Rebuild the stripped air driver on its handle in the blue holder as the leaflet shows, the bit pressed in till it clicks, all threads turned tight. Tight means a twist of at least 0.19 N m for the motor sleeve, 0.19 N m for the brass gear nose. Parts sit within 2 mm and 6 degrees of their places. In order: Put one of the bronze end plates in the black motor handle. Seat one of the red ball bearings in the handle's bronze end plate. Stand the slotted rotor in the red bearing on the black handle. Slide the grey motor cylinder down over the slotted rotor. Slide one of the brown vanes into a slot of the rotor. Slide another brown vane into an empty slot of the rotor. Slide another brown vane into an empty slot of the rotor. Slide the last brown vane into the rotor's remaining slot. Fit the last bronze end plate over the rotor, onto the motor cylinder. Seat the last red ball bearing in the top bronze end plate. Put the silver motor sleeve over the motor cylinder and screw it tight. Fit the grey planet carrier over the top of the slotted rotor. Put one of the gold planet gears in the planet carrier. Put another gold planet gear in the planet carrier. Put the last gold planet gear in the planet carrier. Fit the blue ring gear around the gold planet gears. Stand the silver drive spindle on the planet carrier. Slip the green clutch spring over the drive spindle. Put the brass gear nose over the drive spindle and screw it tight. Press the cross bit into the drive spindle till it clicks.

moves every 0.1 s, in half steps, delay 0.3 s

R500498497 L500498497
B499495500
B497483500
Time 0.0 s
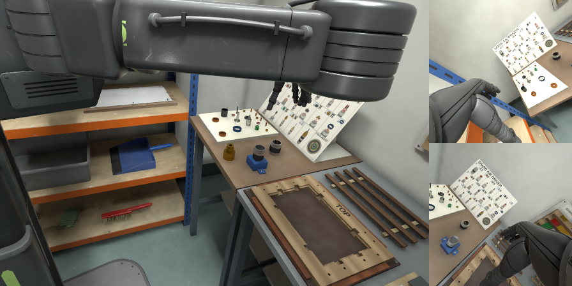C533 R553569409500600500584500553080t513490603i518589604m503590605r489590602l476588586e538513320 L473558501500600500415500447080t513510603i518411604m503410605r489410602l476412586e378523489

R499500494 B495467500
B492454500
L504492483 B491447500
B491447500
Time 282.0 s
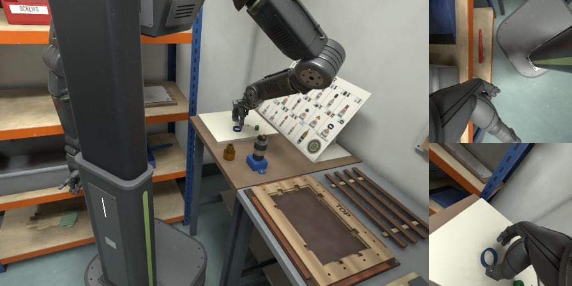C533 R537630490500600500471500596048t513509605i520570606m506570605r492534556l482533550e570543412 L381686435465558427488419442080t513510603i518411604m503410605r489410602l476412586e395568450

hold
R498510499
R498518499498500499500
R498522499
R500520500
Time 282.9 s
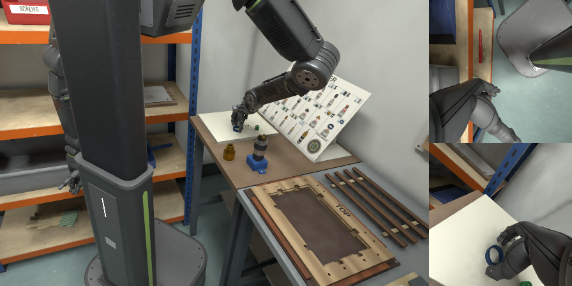C533 R537635490500600499470501595048t513509605i520570606m506570605r492534556l482533550e568545415 L381686435465558427488419442080t513510603i518411604m503410605r489410602l476412586e395568450

R498500499t500504500i500496500m500495500
hold
Rt500505500i500495500m500495500
Rt500505500i500495500m500495500
Ri500494500m500495500
Rt500504500i500494500m500495500
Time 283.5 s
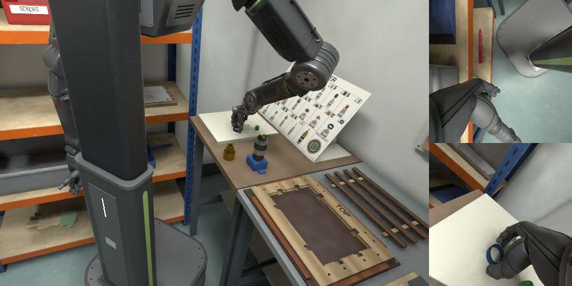C533 R537635490500600499470501595044t513511605i520568606m506567605r492534556l482533550e568545415 L381686435465558427488419442080t513510603i518411604m503410605r489410602l476412586e395568450

Rt500505500i500494500m500495500
Rt500501500i500498500m500499500
Rt500506499i500497499m500498499r500500499l500500499
Rt501512497i499495498m500496498r500500497l500500498
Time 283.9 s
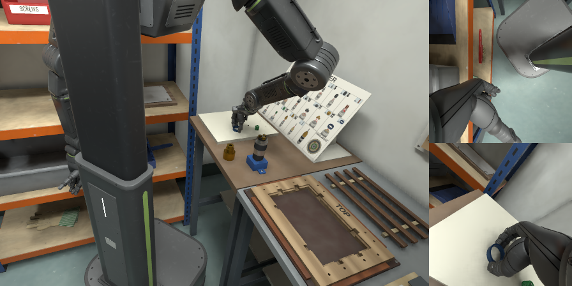C533 R537635490500600499470501595033t513516605i520561606m506561605r492534556l482533550e568545415 L381686435465558427488419442080t513510603i518411604m503410605r489410602l476412586e395568450

Rt501514497i499494498m500494498
Rl501500498
R498492499i499493499m499493498r500500498l501501498
R498482499500498500500r500500498
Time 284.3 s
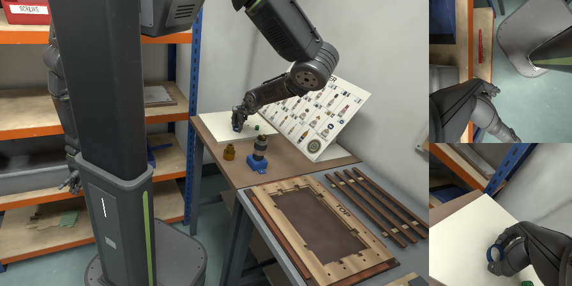C533 R537635490500600499470501595031t513516605i520559605m506560605r492534554l482533549e568545415 L381686435465558427488419442080t513510603i518411604m503410605r489410602l476412586e395568450

R499466496500496500500r500500498l500500498
R503450490500490500500
R505432477500484500500t501513497r500500498l500500498
R511418459500478500500
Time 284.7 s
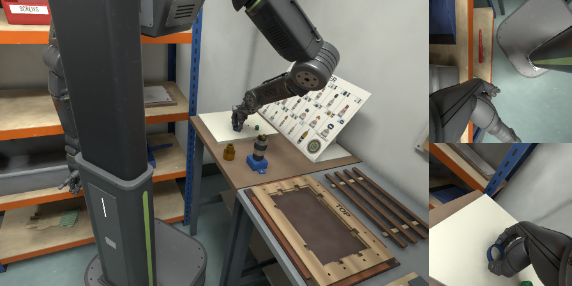C533 R537634490500600499470501595030t513517604i520559605m505560605r492534552l483534547e568545415 L381686435465558427488419442080t513510603i518411604m503410605r489410602l476412586e395568450

R516410438500470500500
R520410416499462502500r500501498l500501498e555382465
R523418402499456502500e550372470
R524430398497454501500e536382465
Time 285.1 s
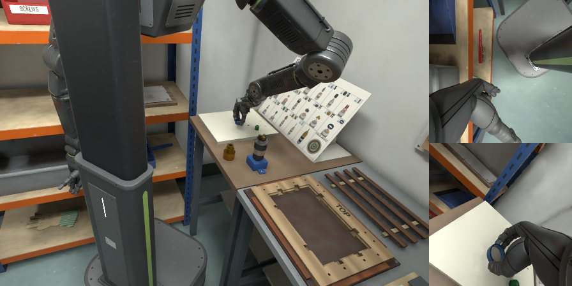C533 R538624487501600500462501593030t513517604i520559606m505560605r492534550l482534545e574537412 L381686435465558427488419442080t513510603i518411604m503410605r489410602l476412586e395568450

R523444400497454501500e520406452
R522454404497454501500r499501499l500501500
R520462410497452503500
R517466413497450503500
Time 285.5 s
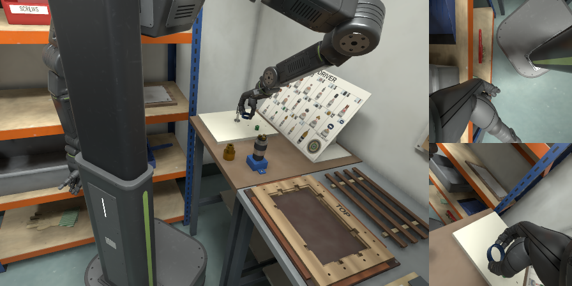C533 R542610472501600500441500581029t513517604i520559606m505560605r492535548l482535543e582517406 L381686435465558427488419442080t513510603i518411604m503410605r489410602l476412586e395568450

R518474418499450504500
R517480419499450502500
R518490422499450502500
R517500426497452501500
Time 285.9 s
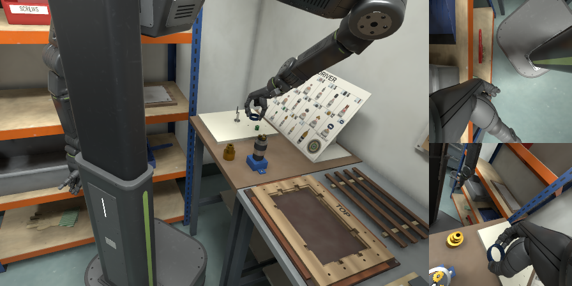C533 R546603457501600499422501562029t513517604i520559606m505560605r491536547l482535543e582507395 L381686435465558427488419442080t513510603i518411604m503410605r489410602l476412586e395568450

R516512438497456501500
R511524457498466499500
R505526477498476499500
R503518490
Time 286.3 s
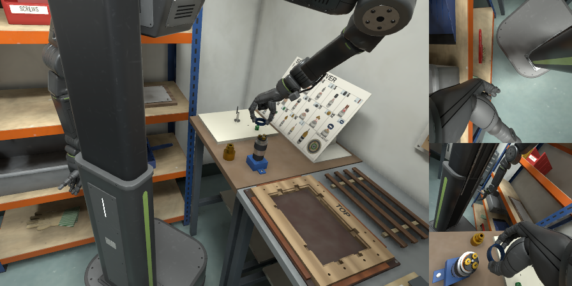C533 R549601443500600500407500538029t513517604i520559606m505560605r491536547l482535543e580504387 L381686435465558427488419442080t513510603i518411604m503410605r489410602l476412586e395568450

hold
hold
Rt500513497i499492498m501494498
hold
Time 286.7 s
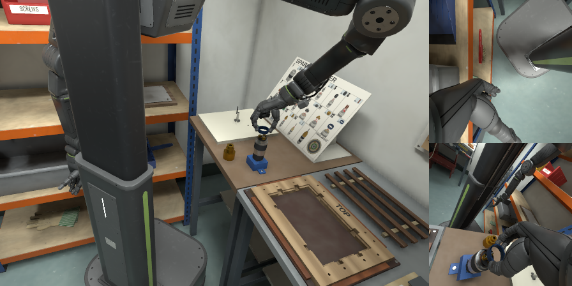C533 R551605438500600499402500522029t513517604i520559606m505560605r491536547l482535543e580505388 L381686435465558427488419442080t513510603i518411604m503410605r489410602l476412586e395568450

hold
R498502499
R500506500
R501510498501500503500
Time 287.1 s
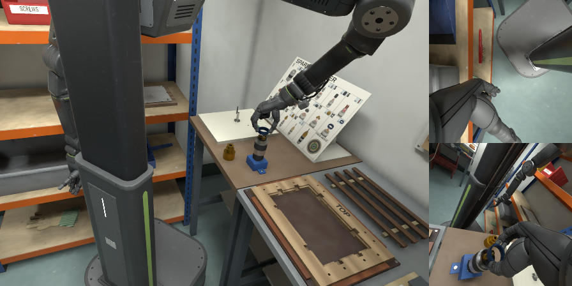C533 R551605437500600498402501522030t512517604i520559605m505560605r491536547l482535543e580506388 L381686435465558427488419442080t513510603i518411604m503410605r489410602l476412586e395568450

R501510498
R499510497
R498510499
R498508499
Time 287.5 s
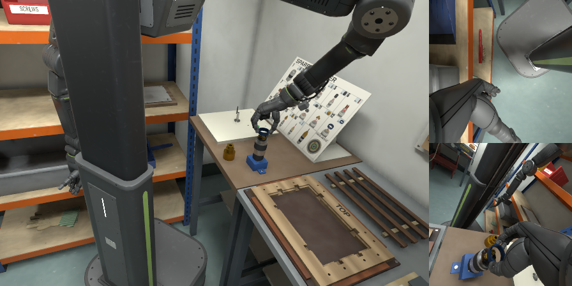C533 R551606437500600499402500521030t512517604i520559605m506560605r491536547l482535543e580506389 L381686435465558427488419442080t513510603i518411604m503410605r489410602l476412586e395568450

R497508501
R499508502t502513498i499493499
hold
R500504500
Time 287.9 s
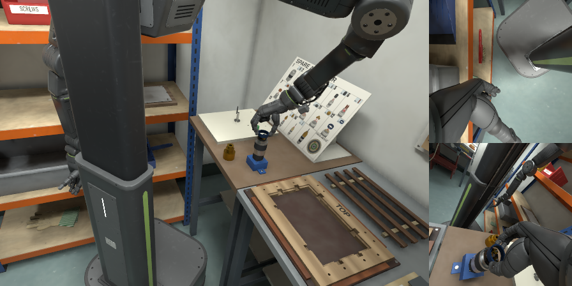C533 R551608437499600499402499521030t512517604i520559605m506560605r491536547l482535543e581507390 L381686435465558427488419442080t513510603i518411604m503410605r489410602l476412586e395568450

hold
hold
hold
hold
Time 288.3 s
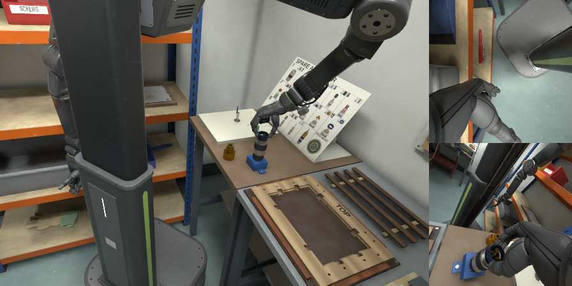C533 R551609437499600499402499522030t512517605i520559606m506559605r491536547l482535543e581508391 L381686435465558427488419442080t513510603i518411604m503410605r489410602l476412586e395568450

R497502501
R498504499
R496506499
R496506499
hold
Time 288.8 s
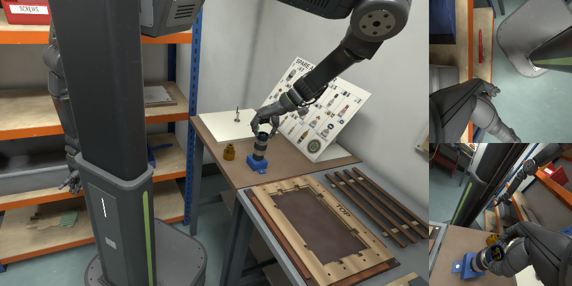C533 R551609437499600499402499522030t512517605i520559606m506559605r491536547l482535543e581508391 L381686435465558427488419442080t513510603i518411604m503410605r489410602l476412586e395568450

R498502499
hold
Rt503514497i499493498
hold
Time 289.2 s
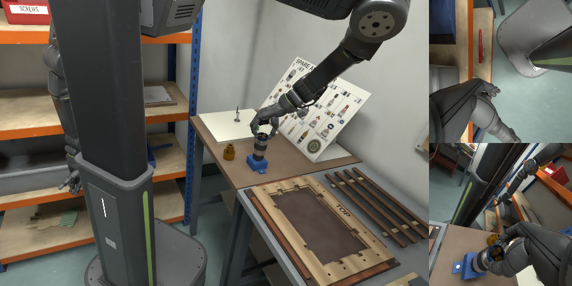C533 R551610437499600499402499521030t512517605i520559606m506559605r491536547l482535543e581508391 L381686435465558427488419442080t513510603i518411604m503410605r489410602l476412586e395568450

hold
hold
Rt501510498i499495499m500496499
Rt500503500i500498500m500499500
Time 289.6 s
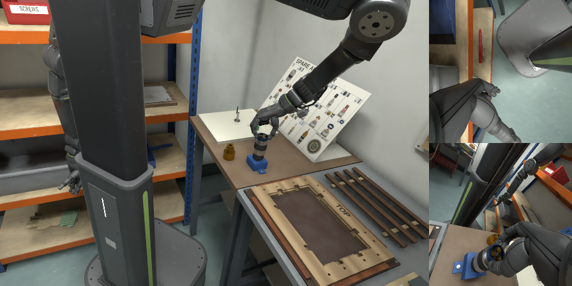C533 R551611437499600499402499521030t514517605i520559606m506559605r491536547l482535543e581508391 L381686435465558427488419442080t513510603i518411604m503410605r489410602l476412586e395568450

Rt500499500i500501500m500501500
Rt500499500i500501500m500501500
Rt500499500i500502500m500502500
Rt500498500i500502500m500502500
Rt500495500i500507500m500506500r500499501l500499501
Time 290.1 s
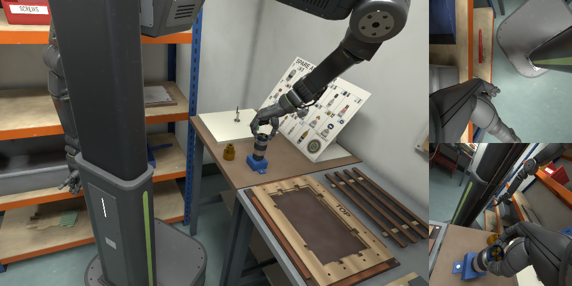C533 R551611437499600499402499522032t514515605i520560606m506560605r491536547l482535543e581508391 L381686435465558427488419442080t513510603i518411604m503410605r489410602l476412586e395568450

Rr500498503l500500502
Rt499498500r500499505l500499503
Rl501498505
Rr500500502
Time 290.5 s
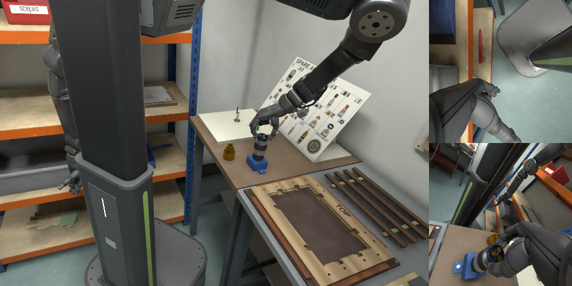C533 R551611437499600499402499522038t514513605i520563606m506563605r491535547l482535543e581508391 L381686435465558427488419442080t513510603i518411604m503410605r489410602l476412586e395568450

Rr500500502l500500502
Rl500500501
R497494501r500500502l500500501
R497490501
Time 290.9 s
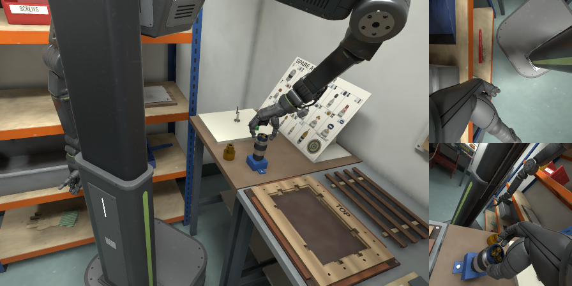C533 R551611437499600499402499522044t513511605i520567606m506567605r491534552l482533548e581508391 L381686435465558427488419442080t513510603i518411604m503410605r489410602l476412586e395568450

R499482502r500500502
R498478499l501500501
R500474500
R498472499
hold
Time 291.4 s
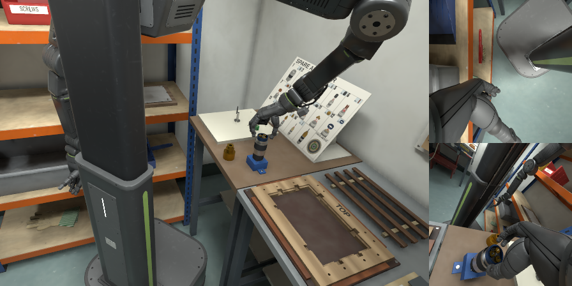C533 R551610437499600499402499522044t513511605i520567606m506567605r491534554l482533549e581508390 L381686435465558427488419442080t513510603i518411604m503410605r489410602l476412586e395568450

hold
R497496501
hold
hold
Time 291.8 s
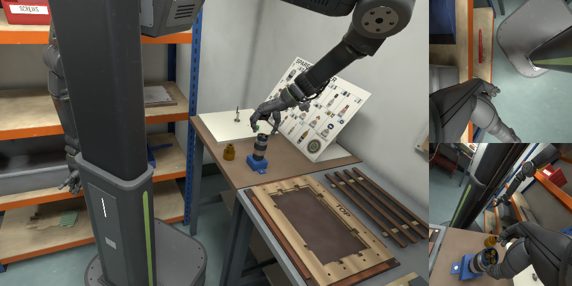C533 R551605437499600499402499522044t513511605i520567606m506567605r491534556l482533550e580505388 L381686435465558427488419442080t513510603i518411604m503410605r489410602l476412586e395568450

hold
Ri500501500
Rt500495501i498507501m499491496
Rt500488500i496514500m498478483
Rt500482499i495518498m499473468
Rt500484498i495514497m501481465
Rm501492476
